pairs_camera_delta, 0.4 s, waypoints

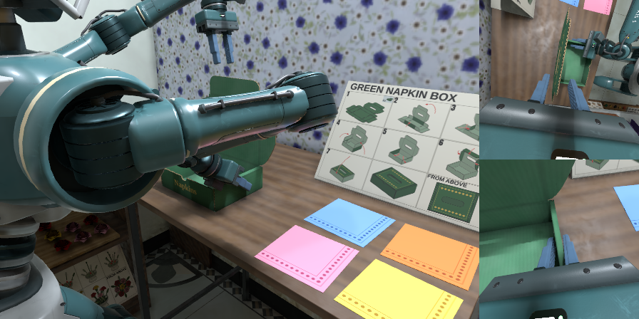R 9 66 885, 60 42 68, 71 11 -70, 17. L -44 -272 927, 17 98 14, -72 22 -66, 37. Base. Camera 421, -1 -93 -37

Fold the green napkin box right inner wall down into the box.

R: position x=+1 y=+9 z=+4 rotation rx=+0.4 ry=+0.7 rz=-1.0 grip=-3 | L: position x=-5 y=+34 z=+14 rotation rx=+0.6 ry=-0.9 rz=-1.3
